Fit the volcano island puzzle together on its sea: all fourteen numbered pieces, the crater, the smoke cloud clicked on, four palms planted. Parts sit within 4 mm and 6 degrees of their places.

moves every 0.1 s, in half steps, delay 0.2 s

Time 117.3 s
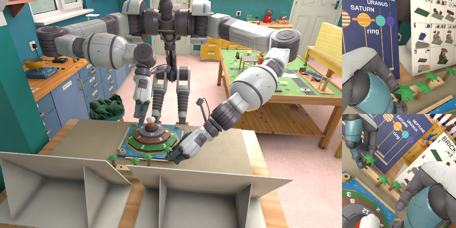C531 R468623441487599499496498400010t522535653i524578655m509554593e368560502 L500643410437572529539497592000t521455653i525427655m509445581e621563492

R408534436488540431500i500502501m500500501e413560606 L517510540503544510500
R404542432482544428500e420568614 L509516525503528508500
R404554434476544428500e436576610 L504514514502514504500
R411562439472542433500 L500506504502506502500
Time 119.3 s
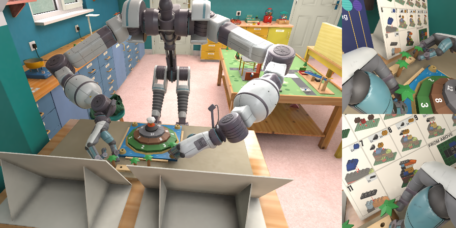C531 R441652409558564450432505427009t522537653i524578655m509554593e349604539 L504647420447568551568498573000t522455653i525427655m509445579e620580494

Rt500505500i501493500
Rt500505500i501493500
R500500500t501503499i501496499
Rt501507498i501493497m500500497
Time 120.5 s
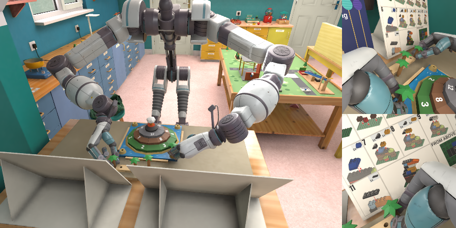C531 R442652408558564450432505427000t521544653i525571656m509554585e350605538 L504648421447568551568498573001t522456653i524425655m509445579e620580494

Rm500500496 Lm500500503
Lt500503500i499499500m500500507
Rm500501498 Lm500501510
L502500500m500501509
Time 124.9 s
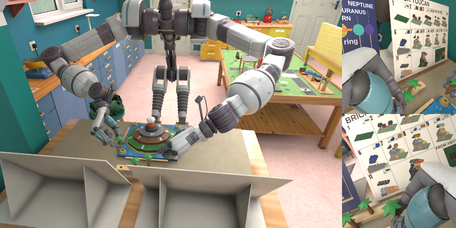C531 R445643427568564463449505414000t521544653i524571655m509555579e340595547 L491638408437567539550497587000t522453652i525431655m509445584e616571489

L493534493502494502500m500500503
L500518498t500501500i499500500m500500501
Lt500499500
hold
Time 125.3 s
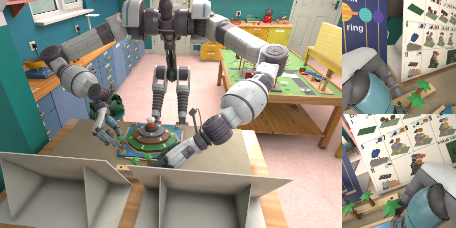C531 R446645429569563466452506413000t521544653i524571655m509555579e339595550 L487646403433564538544493590009t521463653i524421655m509446592e610577486

hold
R500506498498500500500 L496508504500494498500
R502510496 L491514509498486498500
R502510496 L478522517498482500500
R502508496500500498500 L470524521498482500500
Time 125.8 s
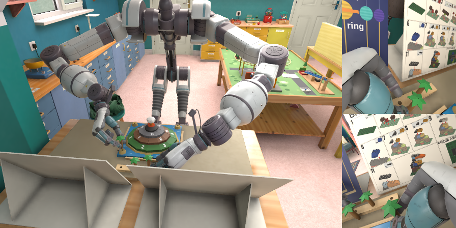C531 R446645429569563466452505413000t521544653i524571655m509555579e339595550 L487647404433564536542493590008t521462653i523421655m509446592e610577486

R500510498 L470518519
R500510500 L479506510t500498500i500502500
R500506500 L487504506t500495500i501506500
hold
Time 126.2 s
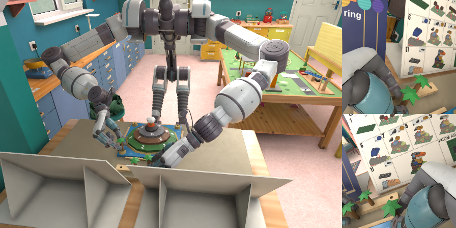C531 R446647428570563465452506413000t521544653i524571655m509555579e340597550 L482651407429565527532495595008t521462653i523421655m509446593e609573485

R500502500 Lt500495500i501506500
Lt500496500i501506500
Lt500499499i500502499
Lt500495498i500505498m500499499
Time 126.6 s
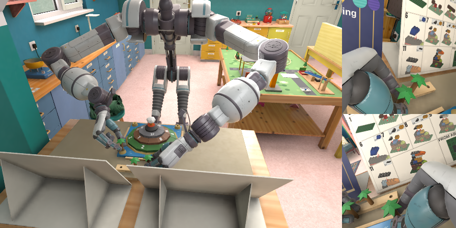C531 R446648428570563465452506413000t521544653i524571655m509555579e340597550 L480652408429565527532495595001t521457653i524427655m509446593e608572484

Rt501508498i501491497m500501500 Lt501491497i501508497m500500496
Rt500503499i500497499m500501500 Lt501494498i501505498
Rt500499500i500501500m500499500 Lt501496499i501504499m500500496
Rm500499500 Lm500500496
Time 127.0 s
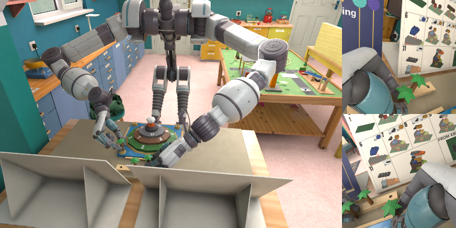C531 R446648428570563465452506413000t521544653i524571655m509555579e340597550 L480652408429565528532495595000t521456653i524428655m509446591e608572484

Rt500499500i500501500 Lm500500496
Lm500500496
Rt500497500i499503500
Rt500494499i499507499m500500502
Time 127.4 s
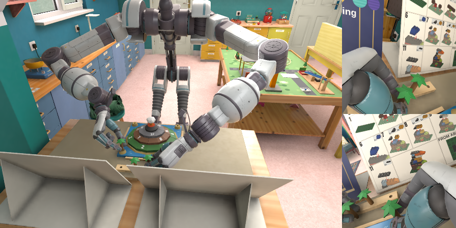C531 R446648428570563465452506413002t521542653i524573656m509555579e340597550 L480652408429565528532495595000t522457653i525428655m509446585e608572484

Rt500496500i499505500m500500505
Rt501499500i500503500m500497507
Rm500499508
R498500500t500501500i500499500m500501505
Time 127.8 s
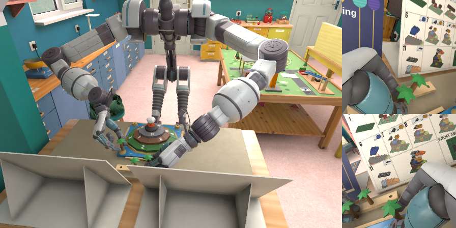C531 R446648428570563465452506413009t521537653i523578655m509555581e340597550 L480652408429565528532495595000t522457653i525428655m509446583e608572484

R496500502m500502505
R489500507m500500503
R481498510t500502500i500497500m500500503
R473492513t500505500i501493500
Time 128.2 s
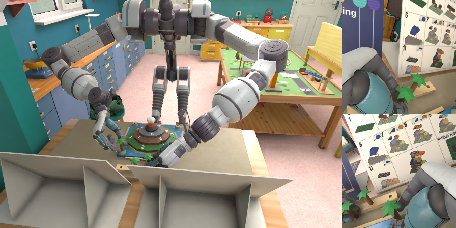C531 R446648428570563465452506413008t521538653i523578655m509554590e340597550 L480652408429565528532495595000t522457653i525428655m509446583e608572484

R470484515t500505500i501493500
R473472513t500505500i501493500e480468518
R483462508t500504500i501493500e483466510
R496456500t500504500i501494499e490472501 L500500500
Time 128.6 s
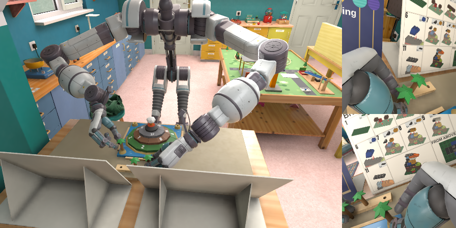C531 R440646431570563465452505413000t521543653i524571656m509554592e336592555 L480652408429565528532495595000t522457653i525428655m509446583e608572484

R506460497t500505500
R506474495t500505500
Rt500505500
Rt500503499i500496499
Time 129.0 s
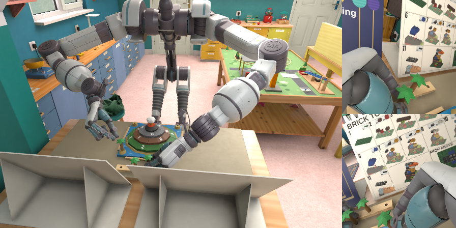C531 R439638432570562465452505413000t522547653i525565655m509554592e334588555 L480652408429565528532495595000t522457653i525428655m509446583e608572484

Rt500504499i500495499m500500497
R502500500498500502500i501495499m500499496
R518496498491506509500m500500496
R534490496484512516500t500503499i500498499
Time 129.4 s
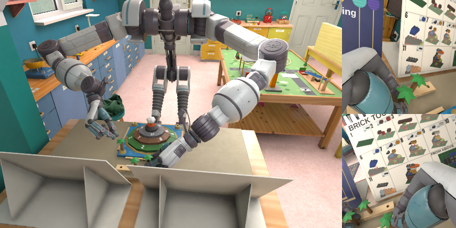C531 R439637431570563465452506413000t521549654i525566655m509554592e334588555 L480652408429565528532495595000t522457653i525428655m509446583e608572484

R537494490485508512500m500501500
R529500487492504505500t500503499i500499500m500500502
R515510490i500502501m500500503
R504512496t500504499m500500503
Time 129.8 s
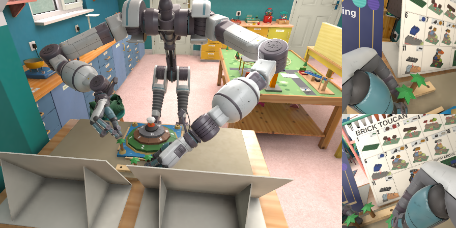C531 R444635430563565457447494415000t521547654i525563655m509554588e338594551 L480652408429565528532495595000t522457653i525428655m509446583e608572484

R500514500t500505499i500499500e502500498
R500514500t501506499i501496499m500500499
R500514498t500504499m500500498
R500516498t500505498i501493498
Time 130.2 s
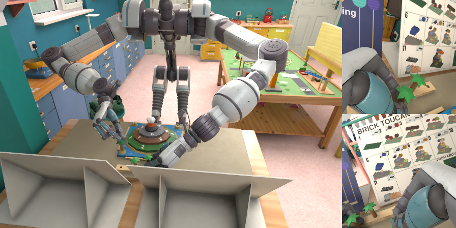C531 R446638429562564456447493416000t521549654i525566656m509554591e340596550 L480652408429565528532495595000t522457653i525428655m509446583e608572484

Rt499507497i501491497m500500498
Rt499509498i501490497m500500497
Rm500500497
hold
